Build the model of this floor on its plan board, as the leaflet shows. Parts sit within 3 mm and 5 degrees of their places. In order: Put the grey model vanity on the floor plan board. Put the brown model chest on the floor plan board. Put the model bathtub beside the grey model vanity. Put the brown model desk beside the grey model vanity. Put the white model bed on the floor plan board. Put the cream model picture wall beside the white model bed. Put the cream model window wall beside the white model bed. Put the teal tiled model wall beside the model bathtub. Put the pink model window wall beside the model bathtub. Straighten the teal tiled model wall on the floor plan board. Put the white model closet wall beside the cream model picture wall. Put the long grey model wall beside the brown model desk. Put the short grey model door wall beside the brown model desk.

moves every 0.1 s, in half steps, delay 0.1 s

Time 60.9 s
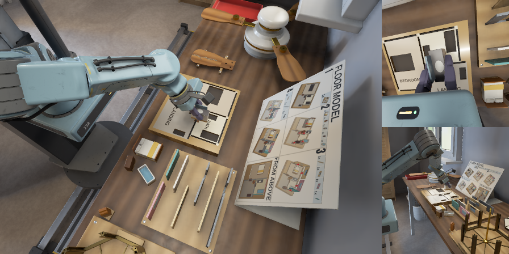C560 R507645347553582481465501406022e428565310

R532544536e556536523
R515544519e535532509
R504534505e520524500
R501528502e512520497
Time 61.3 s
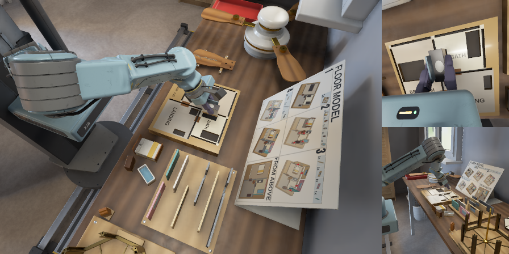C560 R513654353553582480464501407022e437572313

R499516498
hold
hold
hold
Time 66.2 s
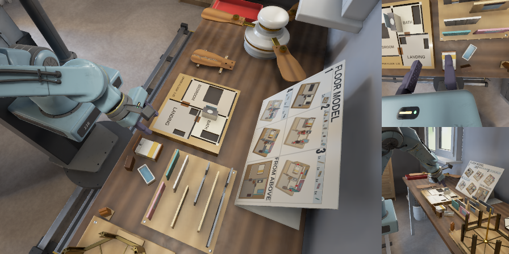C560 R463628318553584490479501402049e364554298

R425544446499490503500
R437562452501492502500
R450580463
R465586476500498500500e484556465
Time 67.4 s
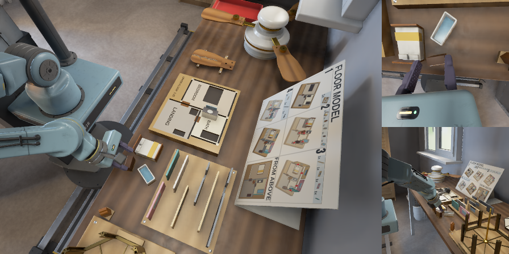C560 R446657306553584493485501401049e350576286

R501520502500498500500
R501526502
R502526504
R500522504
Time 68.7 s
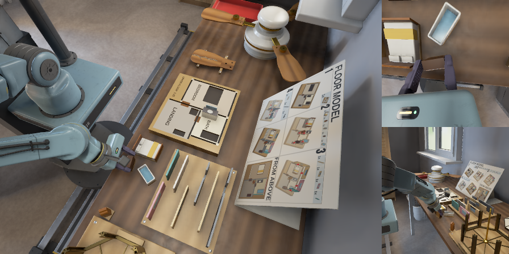C560 R446664307553584493486501401040e353583283

R500498500
R500486500500500500493
R500472500500500500504e492476512
R501452502e490458522
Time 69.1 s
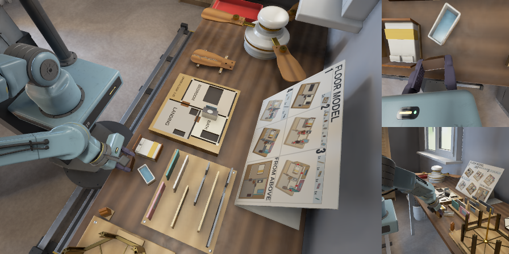C560 R446662307553585493486501401039e352580284

R504438505500502500500e494442531
R516436515500512500500e512444527
R528442523500522500500e533456520
R529460524500530500500
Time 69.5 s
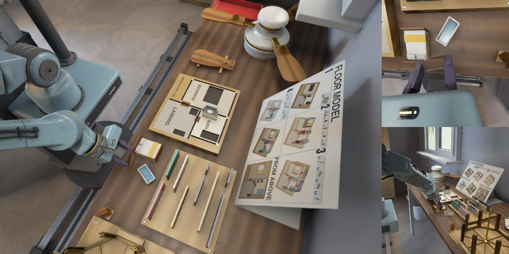C560 R448651308553584491482501402039e352571289

R525478522500536500500
R522486519500538500500
R522488519500538500500
R522492519499538498500e569484506
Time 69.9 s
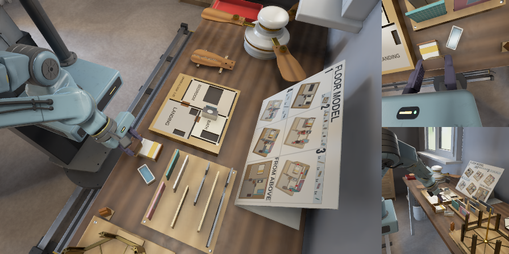C560 R454645313549585479458501409039e364565291

R522494519497538499500e571488507
R520494520498538501500
R521496521500538500500
R522498519500538500500
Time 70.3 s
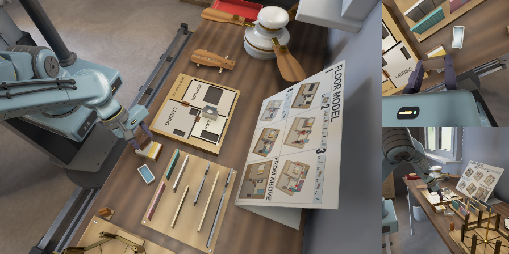C560 R459643318539585464431501427039e383560294

R520498520500538500500
R521498521500538500500e571494521
R521498521500538500500e571500521
R521500521500538500500e568502524
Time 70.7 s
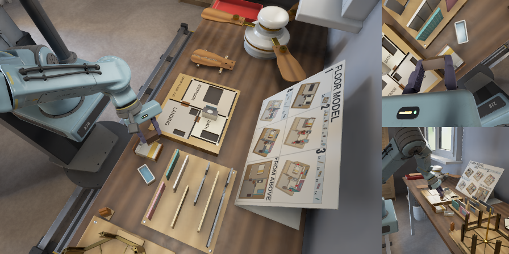C560 R463643322527585455413501450039e399559298

R521500521498536501500e564502526
R521500521498536501500
R521502523500538500500
R520502524500538500500
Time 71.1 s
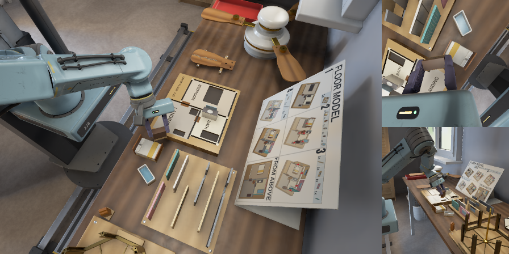C560 R467643326515585449404501473039e409559302

R519504522500536500500e551514521
R519504522500538500500e550518519
R520506524500538500500e549518522
R520506524499538498500e547518522
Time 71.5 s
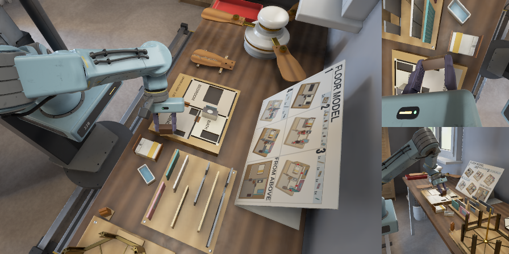C560 R471644331500585447400501501039e421562307

R520510524499536498500e547522521
R523516527498534501500e551528521
R527524532499530503500
R524534524500518500500
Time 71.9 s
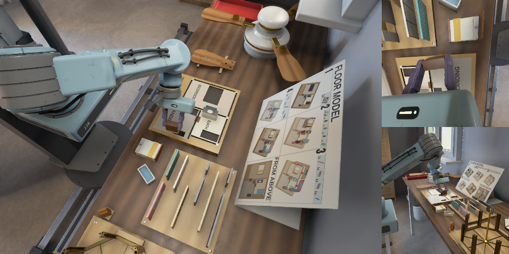C560 R477647338483584449405500531039e434569313

R516538515
R505534506
R502526504
R500514500500500500500
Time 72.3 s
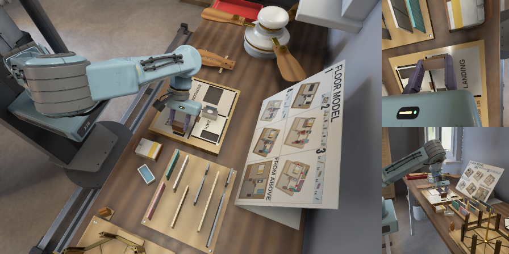C560 R480653340481584450407501537039e439573314

hold
hold
hold
R500502500502500499500
R502504499
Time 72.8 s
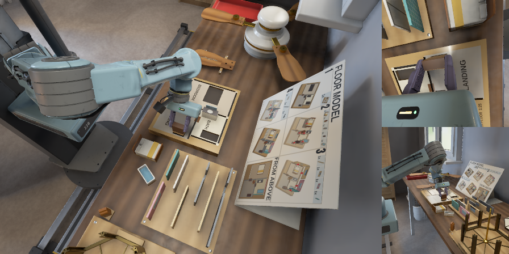C560 R480655341481584450407501537039e439575313

R502508499
R501510502
R500510500e505514496
R500510500
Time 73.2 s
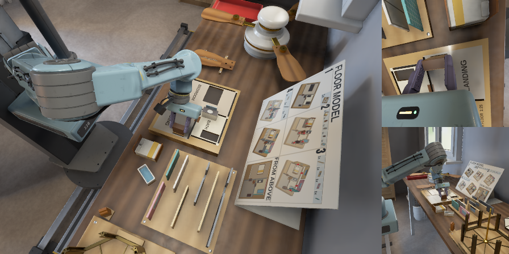C560 R480657341481585451407501537039e440576313

R500512500
R500512500
hold
R500500500
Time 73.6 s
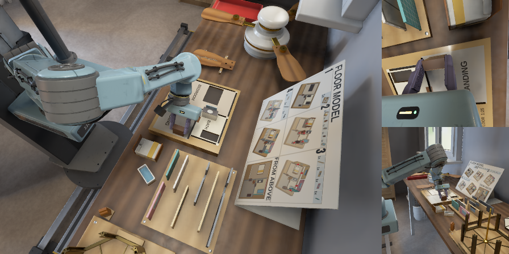C560 R480659340481585450407501537039e440578312

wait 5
R500500500500500500510
R500500500500500500505
hold
hold
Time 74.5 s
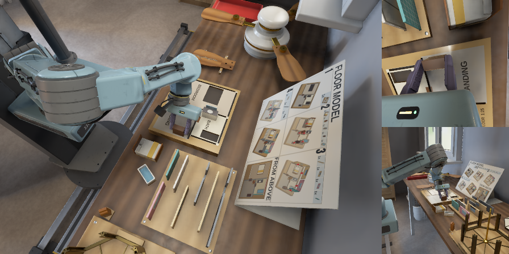C560 R480659340481585450407501537046e440578312

hold
R500500500
R496500502
R496488502
R498472501
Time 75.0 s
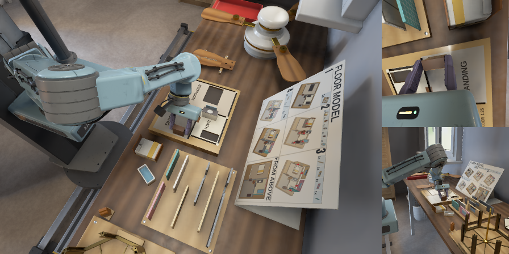C560 R479659341481585450407501537044e440577312

R499454498
R498440495e474458505
R484456474500490500500e460464489
R473482449500476500495e447472471
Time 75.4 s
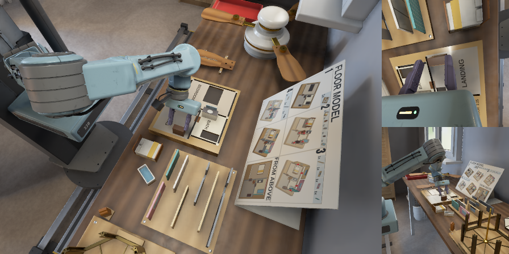C560 R479650340481585450407501537044e436571314

R469500441498468501500e444480464
R473504449498464501500e446484467
R477506453498462501500e447486471
R478504455498464501500e446486472
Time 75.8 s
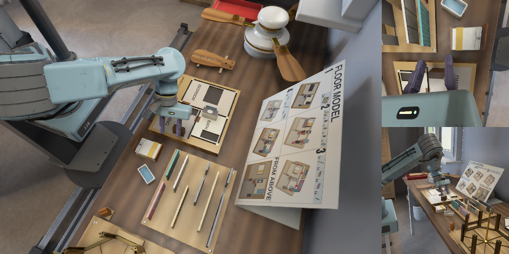C560 R473648329492584447401501515039e425566307

R476506456500464500500e440488470
R476506456500462500500e438490469
R478506455498462501500e436492470
R478506455498464501500e432496471
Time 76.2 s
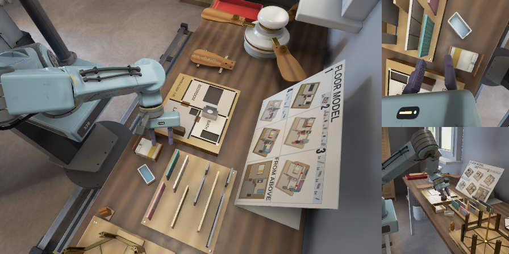C560 R467649319509584446401501484039e409563299

R477508458499464498500e430498470
R477510458499462498500e428500471
R478514457500462500500e426506472
R477516458500464500500e426512472
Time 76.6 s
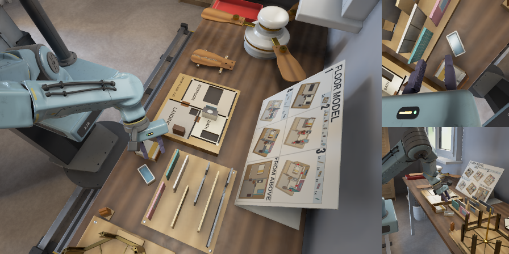C560 R463651311523583449408501460039e397563295

R475526459499472498500e437522471
R475540459499480498500e452532471
R485542472500490500500e476534476
R492534488
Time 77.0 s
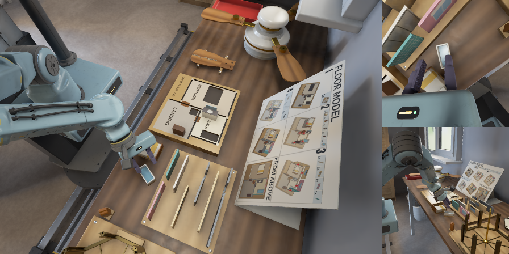C560 R458657301534583455419501441039e384567289

R499522498
hold
R501500502500500500500
hold
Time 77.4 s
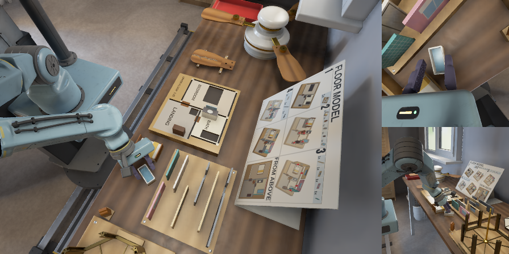C560 R457661300534583455420501440039e384571287

R500500500
hold
R500504500
R501512502
R501518502
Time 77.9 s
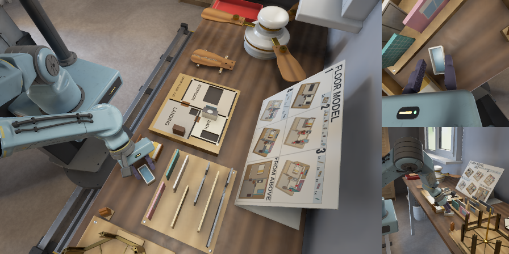C560 R457662300534583455420501440039e384571287

R503520501
R503520501
R503516503
R502510504
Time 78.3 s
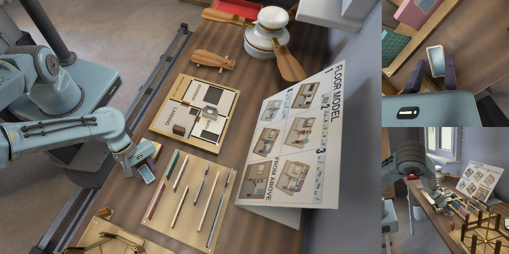C560 R457666300534583455420501440039e386574285

R501506502
hold
hold
R500498500500500500486
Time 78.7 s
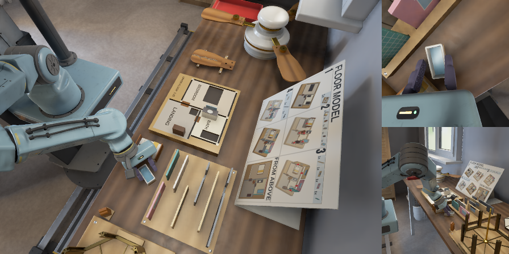C560 R457667301534583455420501440039e388576285

hold
hold
hold
hold
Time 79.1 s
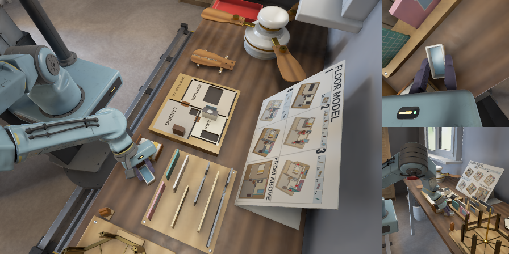C560 R457667301534583455420501440030e388575285

R500490500500500500493
R500476500500500500504e487486506
R503460501e481472511
R508444503e483458521
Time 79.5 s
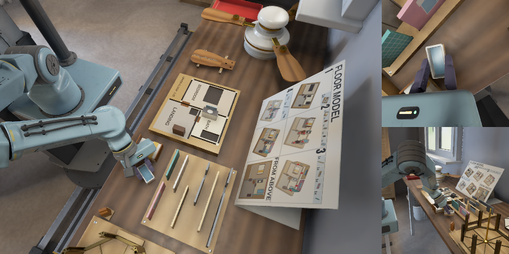C560 R457664301534583455420501440029e386574286

R522430514500496500500e492448530
R540422526500490500500e503446536
R563432537500482500500e523460531
R579448548500474500500e541478523
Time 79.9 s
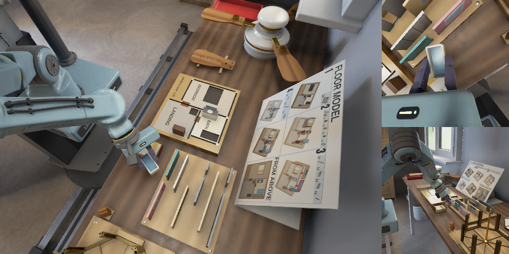C560 R466647306538583458425501434029e386562293

R587468553500470500500e555496515
R592482557500468500500e567508512
R593494559500468500500e572518509
R594502558500468500500e575524510
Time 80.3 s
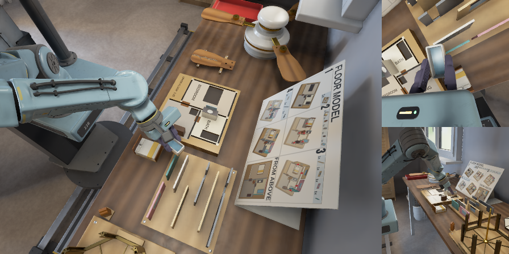C560 R483642316545583466439501420029e396561296

R592512557502470499500e575532510
R589520556501470497500e575538510
R577536549499476498500e573544511
R562548540500486500500e568548509
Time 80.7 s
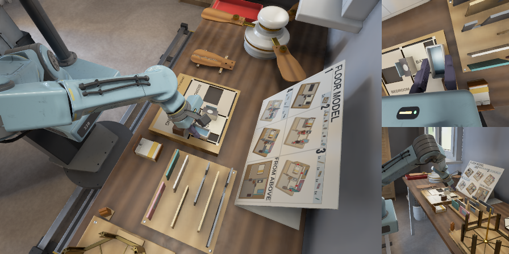C560 R505647330552583478460501408029e417570299

R540550526500492500500e550544504
R518544511e530534499
R503534503
R500528500
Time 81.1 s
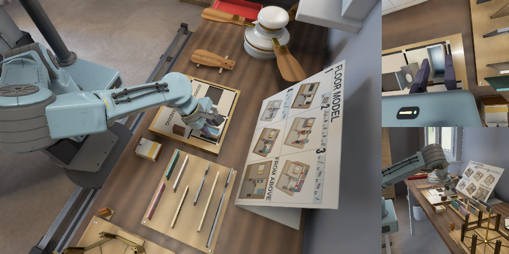C560 R510656333553583480463501407029e425578299

R500516500
hold
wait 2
R499502498
R497504499
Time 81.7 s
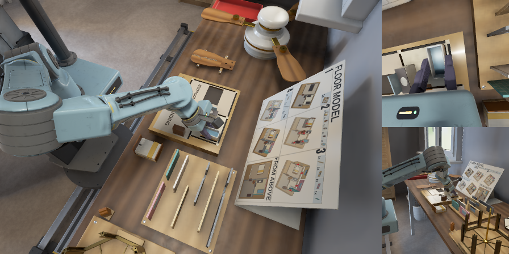C560 R511658333553583480463501407029e426579299

R497506499
R499508498
R500510500
R500510500
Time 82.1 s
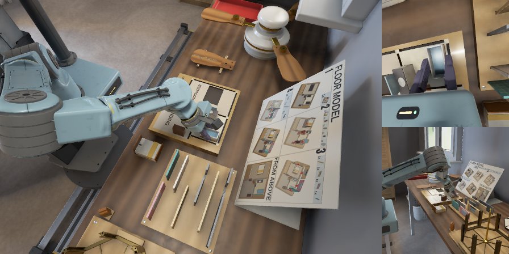C560 R510660333553583480463501407029e426580298

R500510500
R500508500
R500506500
hold
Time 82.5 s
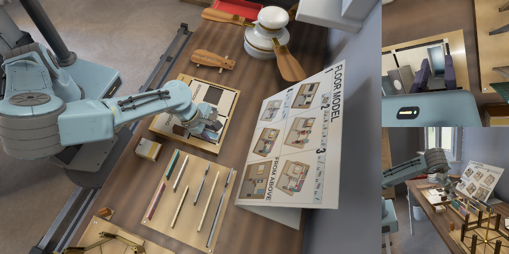C560 R510662333553583480463501407029e426581298

hold
R500500500
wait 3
R500500500500500500510
R500500500500500500505
hold
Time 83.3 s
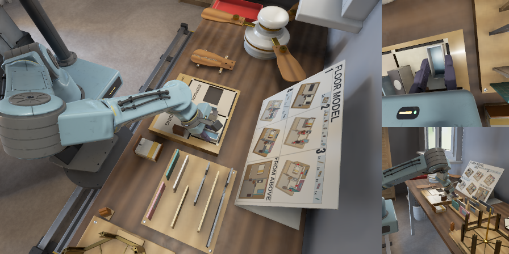C560 R510662333553582480463501407033e426581298

hold
hold
R499502498
R498500496
R498488496
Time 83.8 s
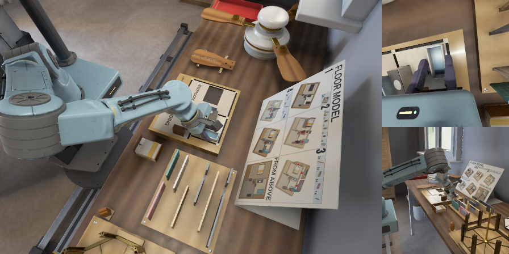C560 R510662333553583480463501407034e426581298

R499470498
R500450500
R493442494e472464502
R465456472500496500500
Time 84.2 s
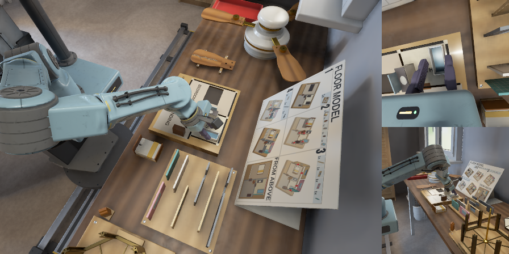C560 R510654332553582480464501407034e422575299

R446476452500494500500
R460490465e451466494
R488498488501498502500e488456523
Re507452539
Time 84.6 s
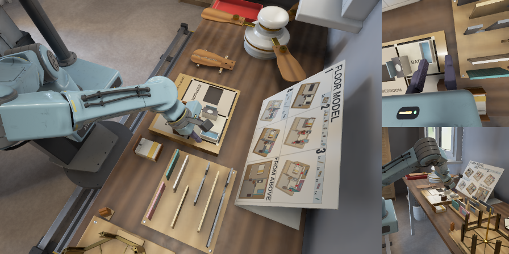C560 R502649325554582481466501406034e413570297

Re510452542
Re511456543
Re511458543
Re512462545
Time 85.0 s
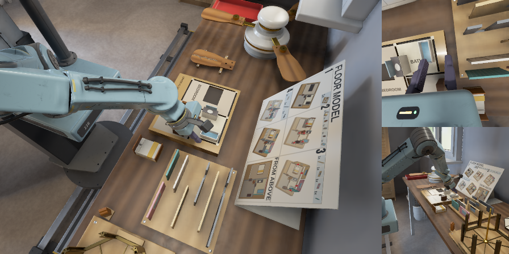C560 R502649325553583482467501406034e415560305

Re512464545
R482498484500494500489e492462536
R451496459500484500500e453466508
R426494439502478499500e425472485
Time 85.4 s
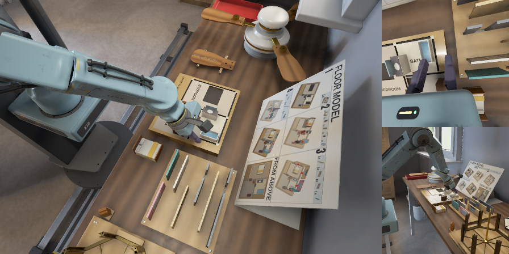C560 R501649324554583483468501405032e416551314

R420494435502474499500e422476483
R422494434500474500500e431472498
R422498434501474502500e456464524
R423498436501474502500e480460544
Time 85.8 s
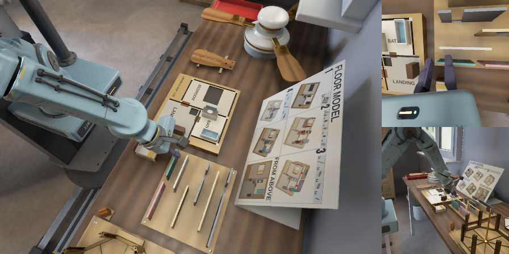C560 R484648311556582493486501401023e400545312

R423494436500472500500e489468538
R421494437500472500500
R421494437501474502500
R420496435501474502500
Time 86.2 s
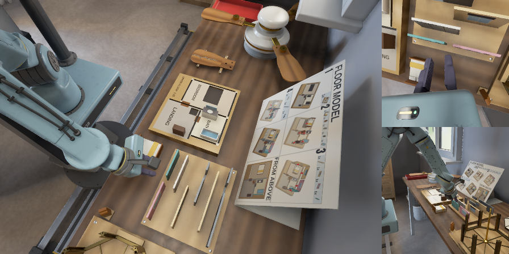C560 R467647297556583505506501400023e395539319

R424500438500474500500
R423504436500476500500
R422508434499478503500
R432516443499482503500
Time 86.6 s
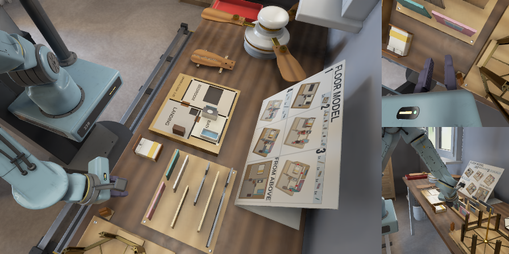C560 R447647281554583516527501404023e387541313

R446530454500490500500
R464536468
R485534487
R499524498
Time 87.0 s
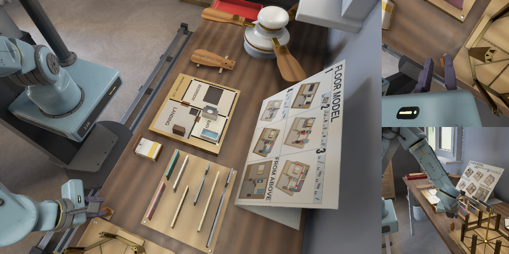C560 R437652273552583520534501406023e384546307

hold
hold
R500500500
hold
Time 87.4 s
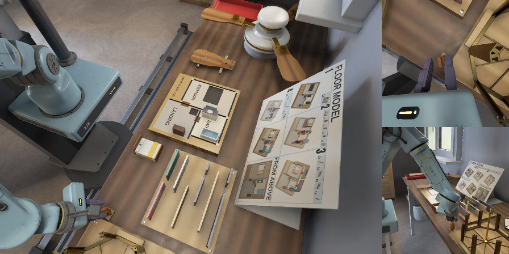C560 R437655273552583519533501406023e384548305

R500508500
R498520501
R499532503
R499538503
